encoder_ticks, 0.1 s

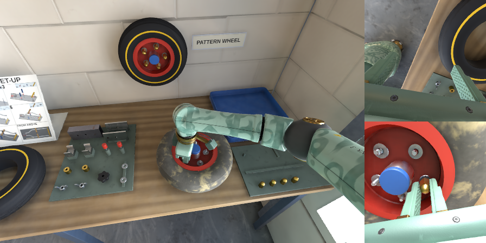R joints 62 19 -83 81 92 -98 -155, 455 -78 104, 0 0 -100, -92 38 0, 17. L joints 92 93 -110 99 -117 83 82, 317 554 200, -1 0 -100, 98 18 -1, 96. Torso joints 458. Base. Head -9 47. Camera 110 -11 675, 67 -10 -73, -15 -99 0
2752,2267,1100,2972,3092,928,284,17,3098,3108,797,3174,715,2996,2986,96,458,0,0,2048,1950,2584

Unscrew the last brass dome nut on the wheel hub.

2752,2266,1100,2971,3093,927,284,32,3098,3108,797,3175,715,2996,2987,96,458,0,0,2048,1948,2583
